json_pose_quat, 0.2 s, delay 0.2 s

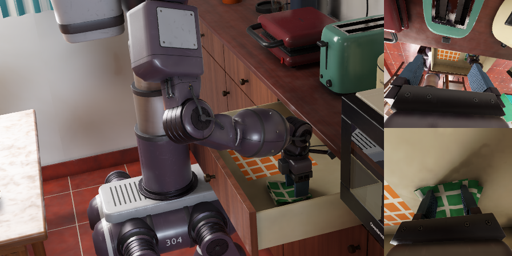R 332 -342 714, 0 1 -100, 0 -100 -1, 51. L 545 -76 1181, 0 0 -100, 0 -100 0, 94. Camera -241 -1704 1670, 19 87 -45, 96 -26 -10
{"right": {"position": [0.332, -0.342, 0.714], "rotation": [0.004, -1.000, -0.001, -0.002], "gripper": 0.051}, "left": {"position": [0.545, -0.076, 1.181], "rotation": [0.000, -1.000, 0.000, 0.000], "gripper": 0.094}}

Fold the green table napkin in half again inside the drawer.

{"right": {"position": [0.332, -0.340, 0.712], "rotation": [-0.004, -1.000, -0.001, -0.004]}, "left": {"position": [0.546, -0.077, 1.181]}}
